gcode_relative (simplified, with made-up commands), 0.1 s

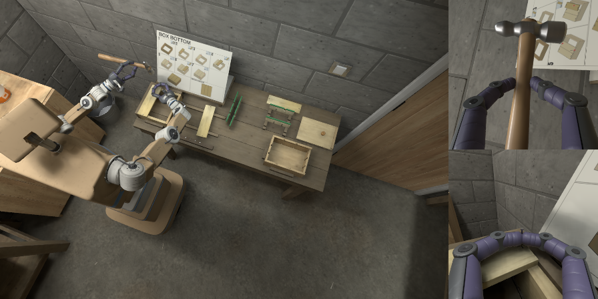R 595 -27 84, 49 87 -4, 87 -49 0, 0, tips 0 -8 130, 0 4 130. L 576 41 262, 83 -52 19, 10 -21 -97, 15, tips 0 16 146, 0 -16 146. Base. Camera -47 -702 1385, 29 12 -95, 34 -94 -1

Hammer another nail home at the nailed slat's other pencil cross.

T1 M100 (thumb) 0.0 -2.0 1.0
T1 M100 (index) 0.0 3.0 1.0
T2 G91 G1 X0.0 Y0.0 Z0.0 A0.0 B0.0 C0.0 S0.6
